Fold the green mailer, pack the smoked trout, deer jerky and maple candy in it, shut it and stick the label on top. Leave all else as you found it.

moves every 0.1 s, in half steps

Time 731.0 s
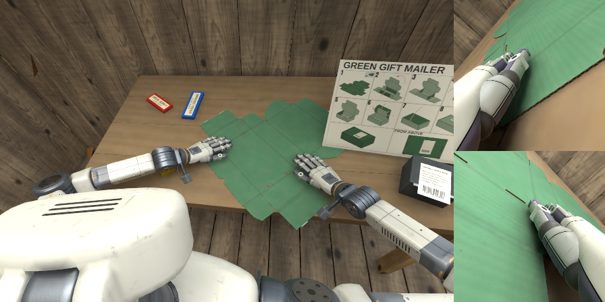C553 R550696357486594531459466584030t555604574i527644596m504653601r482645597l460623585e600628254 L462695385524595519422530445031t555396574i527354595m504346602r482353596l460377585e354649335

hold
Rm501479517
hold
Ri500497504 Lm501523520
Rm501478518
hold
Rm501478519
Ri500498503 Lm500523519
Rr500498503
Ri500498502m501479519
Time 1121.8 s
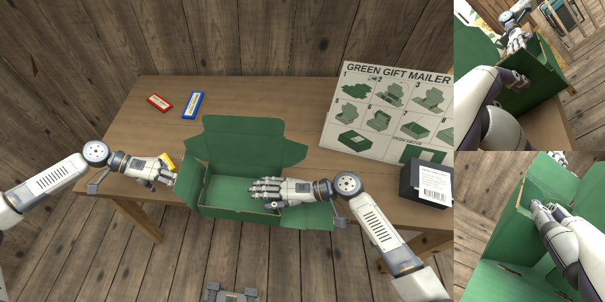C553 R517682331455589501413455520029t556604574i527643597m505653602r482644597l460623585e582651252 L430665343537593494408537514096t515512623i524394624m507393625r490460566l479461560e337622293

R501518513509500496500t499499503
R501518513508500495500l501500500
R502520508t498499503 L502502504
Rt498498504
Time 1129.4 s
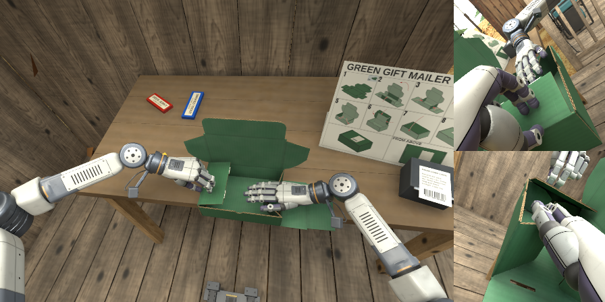C553 R513682327454588490413457524028t551605574i527643597m505653602r482644597l460621587e582651253 L461661339537593496408537512022t516468623i524430626m506432625r490460566l478461559e353620305

Rl499502497 L521548504503502530500t499514503
Rl499502496 L517556503502502534500t498515503
R503524502492500502500l499502496 L512562503501502536500t498516503e547458520
R503522502489500503500l499503495 L510566504501500536500t497517504i500500499e548464518
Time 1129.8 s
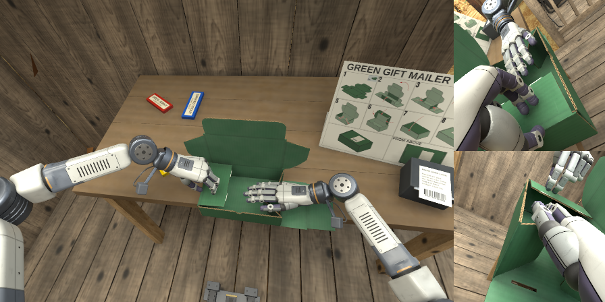C553 R513682326453588489413457525028t551605574i527643597m505653602r482644597l460622586e582651253 L462662339515599499402515513026t517470622i524426627m506431625r490460566l478461559e360609309

R503522502490500501500l499503494 L505572503501500536500t498511503i500504499m500501500e549472516
Rl499503493 L501576506501502536500t499500501i499509498m500504499r500499499l501500499e549482516
R503522507493500500500l500503494 L496580507499502535500t500491499i499512498m500508498r500500497l501500497e552484516
R502522508l500503493 L494582506499502535500t501482496i498514496m500513495
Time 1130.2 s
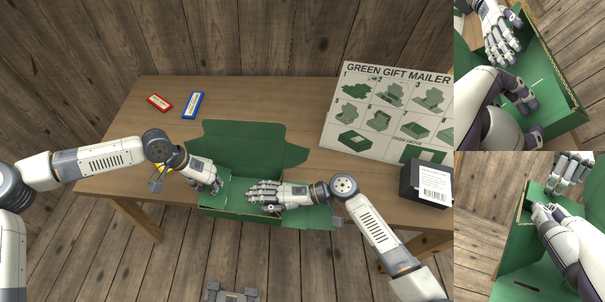C553 R514682325453587486413458526029t552605574i527643597m505653602r482644597l460626580e582651253 L462664339491600503401490513017t517467619i523435625m506435624r490460564l479461557e371598311

R503508511499500502500l500501497 L504508512497500501500t501479495i498513496m499514495r500500497l501500497
R504508512500500500500l500499500 L504506512497500489500m499509497r500500497
Rl500498502 Lr500500497l500500498
Rt500499502l500499503 Lt501483493i500507498m500503499r500500497l500500498
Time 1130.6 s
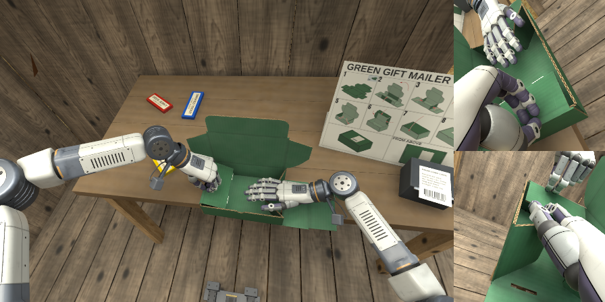C553 R514682327453587487413457526030t554603575i527643597m505653602r482644597l460625579e582651253 L462663341492600503401492513000t517459620i522443622m505446620r490460560l479461554e371597311

Rl500499503 Ll500499498
Rt500500501l500499503 Lt501486494i500505499m500501500r500499497l500499498
Rt499500500 Lt501491497i500501501m500498502l500499498
R501512503l499499502 Lt500494498i500499501m500496503l500500499
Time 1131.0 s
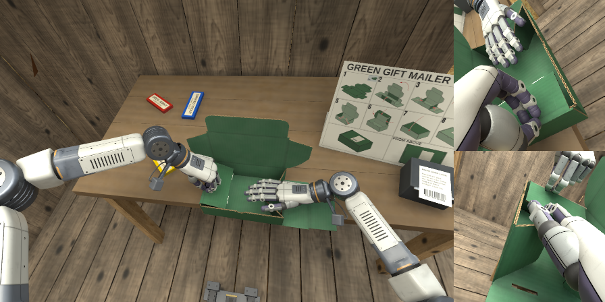C553 R514682327453587487413457526030t555603575i527643597m505653602r482644597l460625582e582651253 L463663341493600503401492513000t517460621i523446622m505447621r490459557l479460552e371597311

R502518504t498501500l499499502 L502512501t499504501i500491502m501489503r500500502l500500502
R506524506497502501500t500501500l500498502 L501510503t499519504i502480504m501480504r500501504l501501505
R508528505496504500500l500498502 L501506503t499525504i502478504m501478503r500500507l500501505
R508532505t495500501l500499501 L501506503499500502500t499525503i501479502
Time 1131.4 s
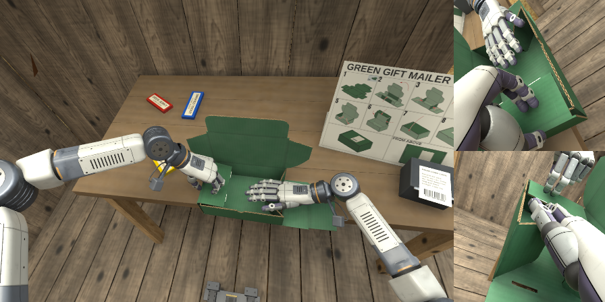C553 R514683327453587489414457526029t556605573i527643597m505653602r482644597l460624583e582652253 L463662340493600503401492513038t515479624i524427625m506424625r490460563l479461557e371598311

Rt496500502l499499501 L502508504498500503500t500516500i500485500l500500502
Rt497499502 L506508506497502505500t500504500i500489500r500500502l500500502
Rt499499503l499499502 L508508505499502506500t500499500i500499500e515490502
Rl498499502 Li500504500
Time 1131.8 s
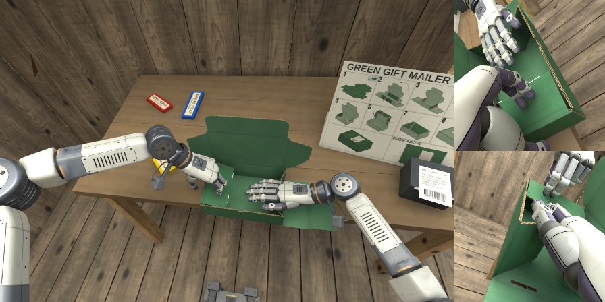C553 R514683327453588490413457526028t552606573i527643597m505653602r482644597l461624583e582651252 L463663340490599502402490514052t515487624i524417626m506422625r490460566l478461559e373597312

Rt499498503 L507506504500502504500i500505500m500498501l501500501
Rt499498503l498498503 L507508504499502506500
Rt497499504 L508508505499502506500
L508508505499500506500
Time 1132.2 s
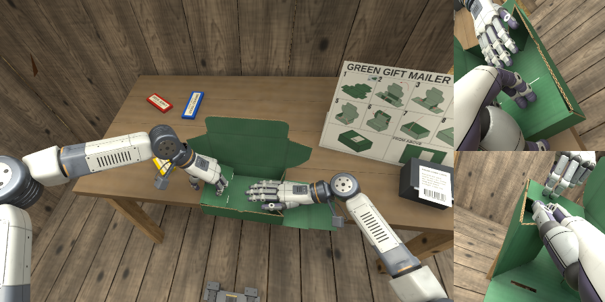C553 R514683327453588490413457526028t551606574i527643597m505653602r482644597l460624585e582651252 L464663340487599502402487515050t515486624i524420625m506421625r490460566l479461560e375596312

Rl499496504 L508508505499500506500m500498500
Rt500498503l499495504 L508508505499502506500
Rl499497503 L508508505
Rt502497503l498501499 L507506504500502504500m500498501
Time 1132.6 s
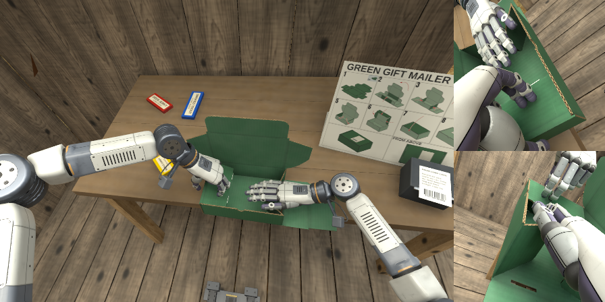C553 R514683327453588490413457526028t550606575i527643597m505653602r482644597l461621587e582651252 L465664340484599502403484516051t515486624i524420626m506421625r490460566l479461560e378595313

R504530505490502501500t501498503l498501499
Rl498500499
Rl498500499 L503506507
Rt501498502
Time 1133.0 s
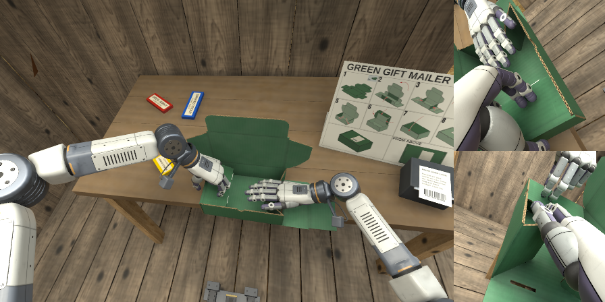C553 R514683327453588490413457526028t551605575i527643597m505653602r482644597l460623585e582651252 L465664340483598502403483516051t515486624i524420625m506420625r490460566l479461560e379595313

R505530503l499499501
Lt500505500i500495500m500494500
R504528500487502501500t502498502 L501504506t500506500i500494500m499492500
R504526498486502503500t501498502 L499504506498498499500m499492500
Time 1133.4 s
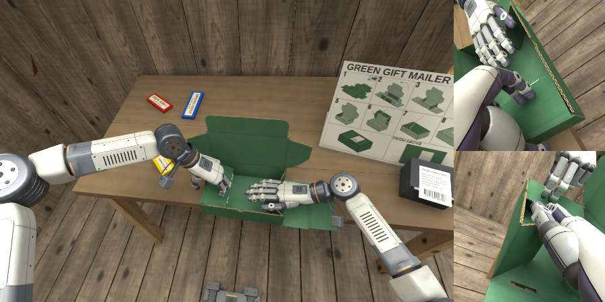C553 R514683327453588489414457527029t552605574i527643597m505653602r482644597l460623585e582651252 L465664340483599502403483516061t515491625i524415626m506414625r490460566l479461560e379595313

R505526496485500502500t500499502l499499502 L496506507m500494500
R503524495485500502500 L496508507499500497500m500497500
R504524498l499499501 L497508505499500494500
R504524500489502503500t498499502 L497510505498500492500m500501500
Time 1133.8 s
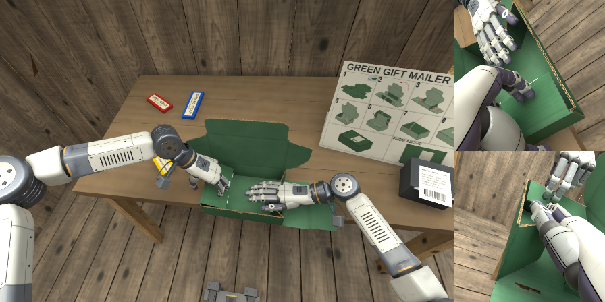C553 R514682326453587486414458528029t553605574i527643597m505653602r482644597l460623585e582651252 L464664340487599502402486516064t515492624i524414626m506410625r490460566l479461560e376596312

L499516506496500488500
L500520504495500485500m500502500
Rt500499502 L500522504496500483500m500502501
L500522504497500482500m501502501
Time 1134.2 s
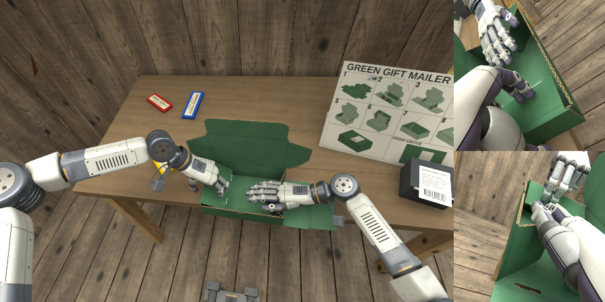C553 R514682326453587486414458528029t552604575i527643597m505653602r482644597l460623585e582651252 L464667340496600500401496516064t515492624i524414626m506412625r490460566l479461560e371602312

hold
L502510504498500496500m500502500
Lm500502500
hold
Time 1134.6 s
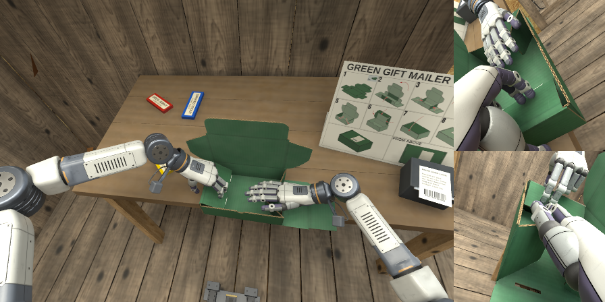C553 R514682326453587486414458528029t552605575i527643597m505653602r482644597l460623585e582651252 L464669340502600499401502516063t515492624i524414625m506414625r490460566l479461560e369606312

Rt499500501
Lt500490500i500510500
L505508503t500488500i500512500e504494500
L508510503t500489500i500503500m500500499
L505512503m500501500
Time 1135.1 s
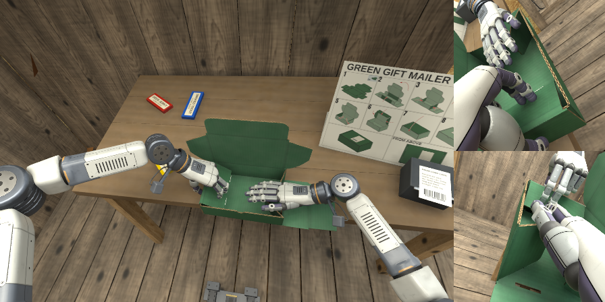C553 R514682326453587486414458528028t552605574i527643597m505653602r482644597l460623585e582651252 L465669340502600499401502516048t515481625i524421626m506415625r490460566l479461560e369605312

L505512503t500497499i499503499m500504499l500500499
Rl500500501 L505514503501500503500r500500499
R503524502 L502514504501500506500t500496499i500505500m500506500r500500498l500500498
L500514504502500508500
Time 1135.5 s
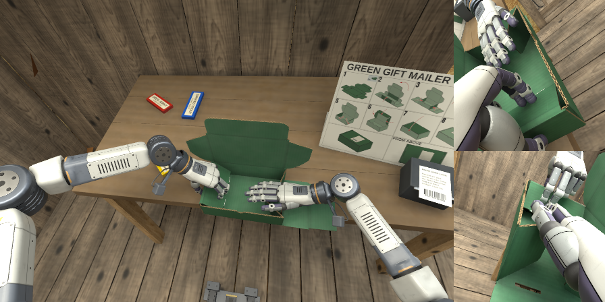C553 R514682326453587486414458528028t552605574i527643597m505653602r482644597l460624584e582651252 L465670340501600499401501516044t515480624i523423625m506419624r491460565l479461559e370605313

Rt499499502l499499501 L500514504500500512500t501495499m500503500
L497516505500500514500t501495500i500503500m500503500
Rl499499501 L497518505502500515500t501495500i500503500
Rt499499502l498498501 L497518505503500521500t500496500i500503500m500502500r499499499
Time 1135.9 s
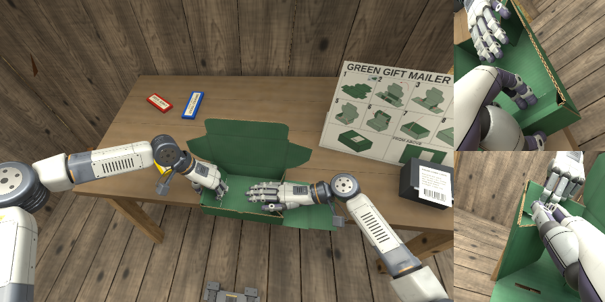C553 R514682326453587486414457528028t552605574i527643597m505653602r482644597l461623585e582651252 L464673340492600500402492516035t515475624i523427625m506424625r491460564l479461558e373603313

Rl498499500 L500518504505500527500t500496500i500504500m500503500
L504518505504500531500i500504500e556464504
L505518503504500528500t500497500i500504500m500503500
Rt499500501 Lt500496499i500504499m500503499
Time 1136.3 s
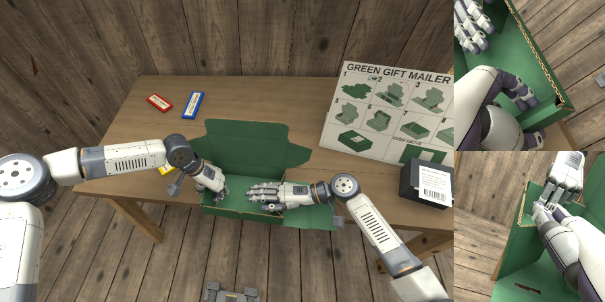C553 R514682326453587487414457528029t551605575i527643597m505653602r482644597l460621587e582651252 L463675340473596503405473515029t515472624i523430625m506427625r490459563l479461557e383597314

Rl499501498 Lt500494499i500504500m500503500
Rl499501497 L500504504t500493499m500503500l500499499
Rt500499501l499501497 Lt500492498i499505499r500500499
Rl498502496 Lt501491498i499507499m500505499r500500498l500499498
Rl498502496 Lt501489497
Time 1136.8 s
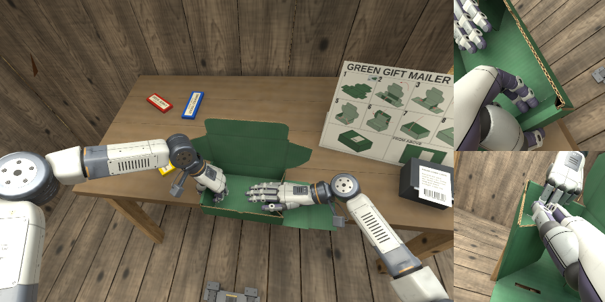C553 R514682326453587487414457528028t551605575i527643597m505653602r482644597l461622587e582651252 L463675340471596504405471515026t515471624i523431625m506429625r490459562l478460557e384596314

Rt500500501l498502495 L500504504t501488497i499508499m500506498
Rl498502495 L497504505t501487496
Rl498503494 L494502506t501486496i499509498m499507498
Rt498500501l499502495 L492502505t501486496i499510498
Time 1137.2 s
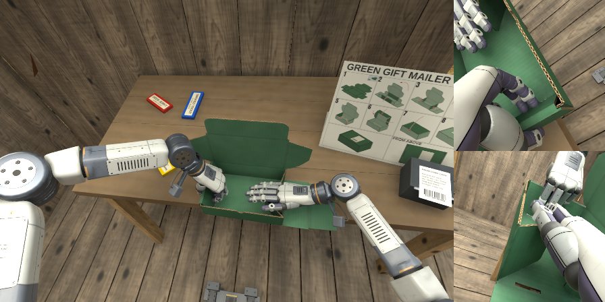C553 R514682326453587486414457528028t552605574i527643597m505653602r482644597l460625583e582651252 L463675340472596504405472515024t515469624i523431626m506429625r490459561l478460555e383597314

Rt499499501l499503494 L491502506t501486495i499511497m500509497
Rl499503494 L491502506t502485495i499512497
Rt498500501l498502494 L491502506m500510496
Rt498500501l498502494 L491502506t502484495i499513497m499511497r500500499l501500499
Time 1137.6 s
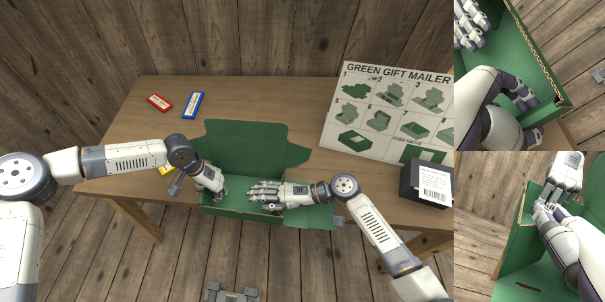C553 R514682326453587486414458528027t550606574i527643597m505653602r482644597l460627580e582651252 L462675340472596504405472515023t515468623i524431626m507429625r490459561l478460555e383597314

Rl498502494
Rl498502494 Lt502483494i498514496m499512496
Rt499499502l498501495 L494502506t502482493i498515495m499513495
Rl498500497
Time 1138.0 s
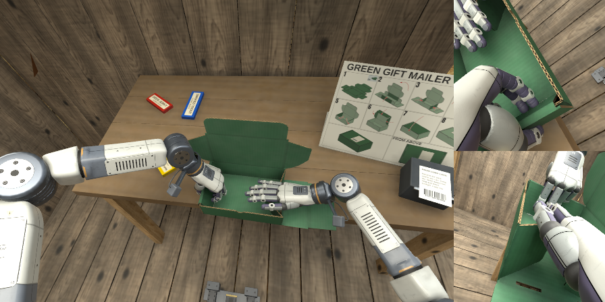C553 R514682326453587486414458528027t549606573i527643597m505653602r482644597l459629576e582651252 L462675340472596504405472516022t515467623i523431625m506429625r490459560l479460554e382597314

Rt499499503l498500497 Lt502485495i499512497m500510497
Rl498500498 Lt501495499i500504500m500503500
Rl498500498 L497502505t500501500i500498500m500498500
Rl499500498 L500504504t500501500m500498500
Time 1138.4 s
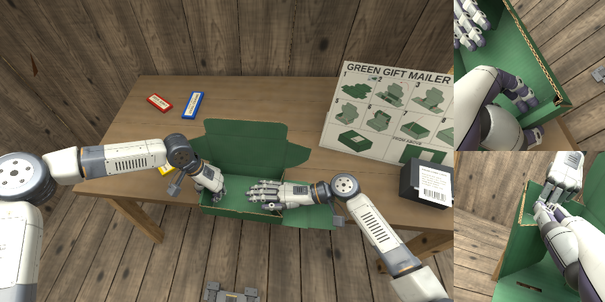C553 R514682326453587486414458528027t549606574i527643597m505653602r482644597l459628577e582651252 L462675340471596504406471516025t515468624i524429626m506428625r490459560l479460554e382596314

Rt499499503l499500498 L502506504499500502500t500501500
Rt500498503l499500498 L507508504500500504500
Rt501498503l499500498 L510512504500500507500
Rt502497502l499500498 L511514502500500507500m500501500
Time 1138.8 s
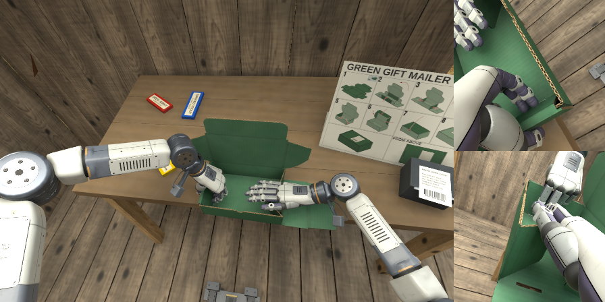C553 R514682326453587486414458528028t551605575i527643597m505653602r482644597l459628578e582651252 L462676340468595504407468516027t515471624i523429625m506428625r490459560l479460554e385596314

Rt501498502l499500498 L509512501501500506500m500504500
Rl499500498 L508510503t500497499i500501501
Rt499500502l499500497 Lt500495499
Rt498500502l499500497 L505508503m500503500
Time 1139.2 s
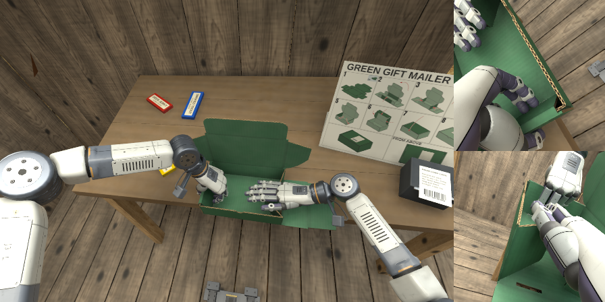C553 R514682326453587486414458528028t552605575i527643597m505653602r482644597l459627579e582651252 L463676340467594505407467515028t515473624i523430626m506430625r490459560l479460554e387596314

Rl499501497 Lt501493499m500503500
Rt500499502l499501497
Rt501498502l499501496 Lt501492498i500507498m500505498r500501506l500501505
Rt501498502l499501496 Lt502476492i499516495m499513495r500500504l500501503
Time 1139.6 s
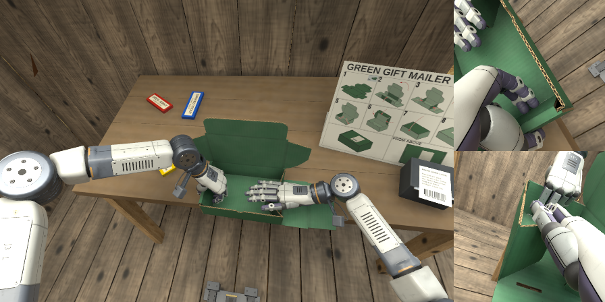C553 R514682326453587486414458528028t552605575i527643597m505653602r482644597l459628579e582651252 L463676340467594505407467515027t515472624i524431626m506430625r490459561l479460556e386596314

Rt501498501l499501497 L502506504t504462483i497522492m499520491r500499499l500500499
Rt500499502l499500497 L500504504t505459480i497522492m499521491r500500497
Rt499500502l499500497 L500502504r500500497
Rl499500497 L502500504t505464481i499511496m500510496r500499497l501499498
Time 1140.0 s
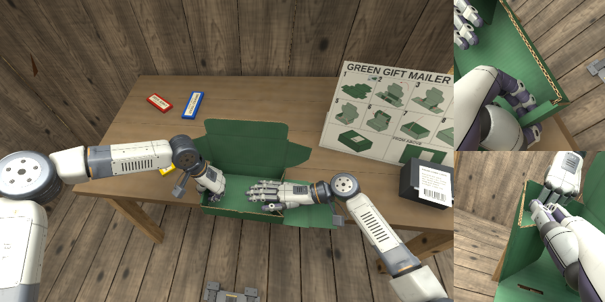C553 R514682326452587485414458529029t554604574i527643597m505653602r482644597l459628578e582651252 L462677340466594505407466516005t515464622i522444622m506443620r490458562l478460555e386596314

Rt498499502l499500497 L500500504i499510497m500510496l501499498
Rl499500497 L498500503l500499498
Rl499500497 L496500502m499512494r500499498l500500498
Rt499499502l499501497 Li498512495l500499498
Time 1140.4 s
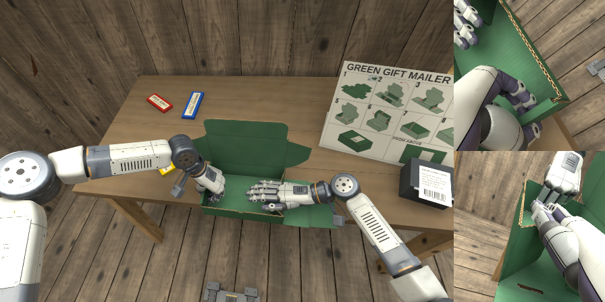C553 R514682326452587486414458528028t552605574i527643597m505653602r482644597l459628578e582651252 L461676340467594505407466516005t516463622i523443623m507442621r490455560l479459552e385596314

Rt500499502l499501497 Lm498513493r500500498
Rl499500497
Rt499499502l499500497
Rl499501497
Rt498499502l499501497 L497498508500498496500
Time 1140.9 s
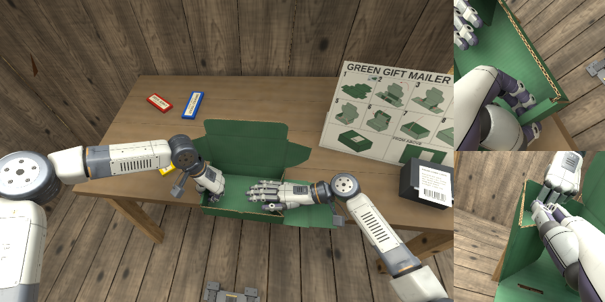C553 R514682326452587485414458528028t552605574i527643597m505653602r482644597l459628578e582651252 L461676340467594504407466516005t515462622i522443623m504442621r490455559l478458551e385596314

Rl499501497 L496496507500498486500m501514493
Rl499500497 L495492508497498479500e457510494
Rl499500497 L493488507494496475500
Rl499500497 L495488508495496471500i499510496r500501499
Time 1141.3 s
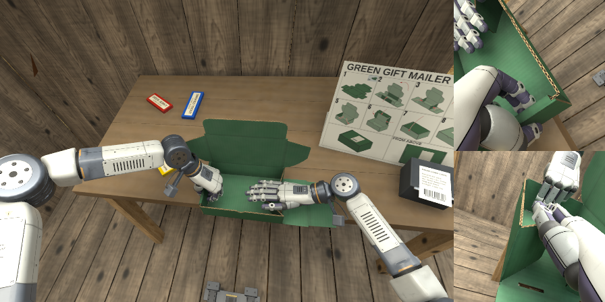C553 R514682326452587485414458529028t550605574i527643597m505653602r482644597l459628578e582651252 L461676340477597503404477518004t515464623i522445623m507445621r490454560l479458551e379598314

Rl499500497 L494492510493494465500t504463479i499508497r500501499
Rt500499503l498500497 L491496511494494461500t504462478i500506498m499508495r500502499
Rl498500497 L491500511493494458500t505461477i500505498r500502499
Rl499501497 L491508511493494465500i500504499r500502499
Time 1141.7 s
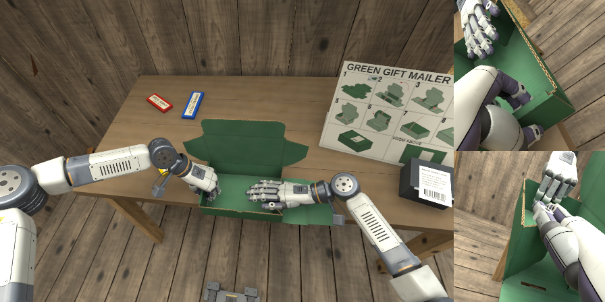C553 R515682326452587485414458529028t551606574i527643597m505653602r482644597l458627579e582651253 L461675340498600500402498519004t515468624i522448622m506449619r489451563l479458551e369607312

Rt500498503l499501496 L492520509i499502499
Rl500501496 L494530510t504458476m499504497e480528494
Rl500501496 L494540510t504459478i500501499e488526497
Rt502498503l500501497 L494546510t505460478i499509495m499503499
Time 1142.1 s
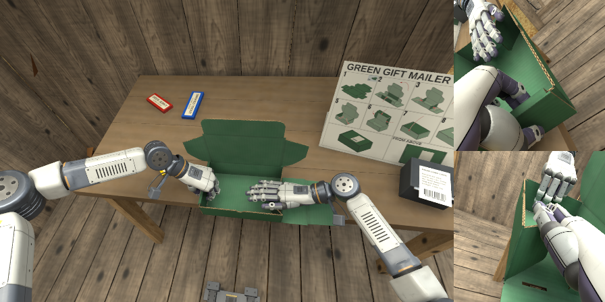C553 R515682326452586484414458530027t549606574i527643597m505653602r482644597l458628578e582651253 L461675340503600501402503519004t516468623i522449622m506450618r489449564l479458551e367609312

Rl500501497 L492554509
Rt502497503l500501497 L493558507
Rl500501496 Li498507497
Rt502497503l500501496
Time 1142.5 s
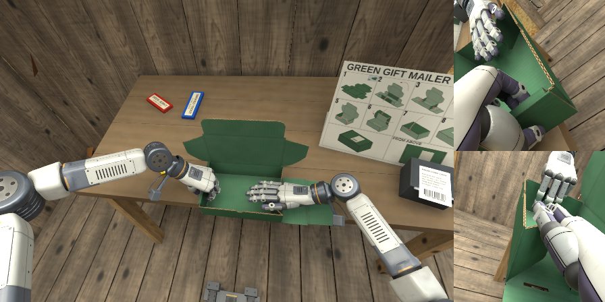C553 R514682325452586484414458530028t550606574i527643597m505653602r482644597l459628579e582651253 L462676340503600503402502519004t517469623i522450621m505450618r489449564l478458550e367609312

Rt501498503l500501496
Rl500501496
Rt499499502l499501496 Li500507496
Rl499501496
Rl499501496 L493560507
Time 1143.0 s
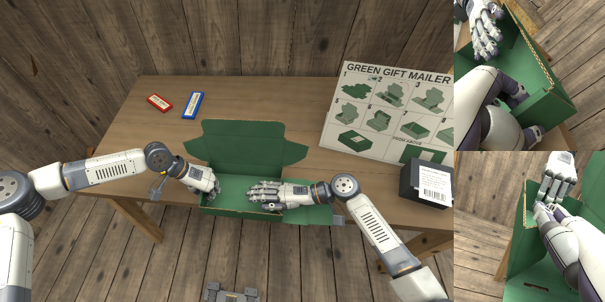C553 R514682325452586484414458530027t549606574i527643597m505653602r482644597l459628578e582651253 L462676340503600503402502519004t517469623i522450620m505450618r489449563l478458550e367609312

Rl499501497
Rl500501497 Lt504459479
Rt500499502l500501497 Li498506497
Rl500501496
Rl499501496
Rt500499503l499501496
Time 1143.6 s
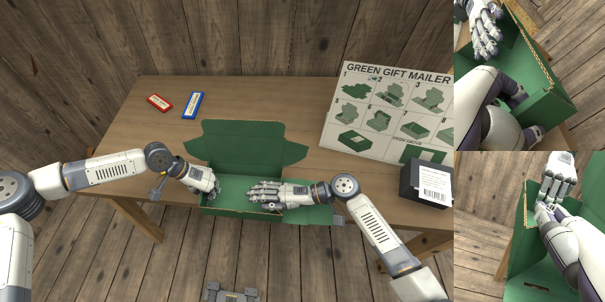C553 R514682325452586484414458530027t548606574i527643597m505653602r482644597l459628578e582651253 L462676340503600503402502519004t517469623i521450620m505450618r489450563l478457550e367609312

Rl500501496 Li500507497
Rl500501496 L491560506
Rt500498503l500501497 L491564506
Rt499498503l500501497 L491566506
Rt500497503l499501496
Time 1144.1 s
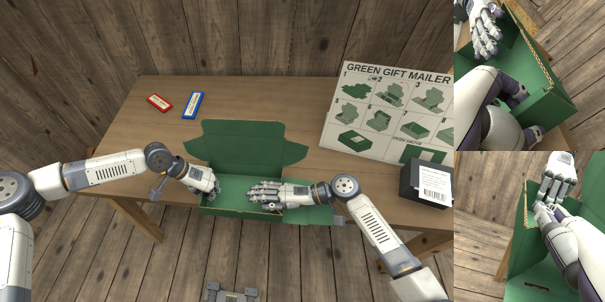C553 R514682325452586484414458530027t550606574i527643597m505653602r482644597l459628579e582651253 L462676340503600504402502519004t517469623i522451621m505450618r489450563l478457550e367609312

Rt503497504l499501496
Rt502497504l499501496 Li498506497
Rt501498503l500501496
Rt502497503l500501496
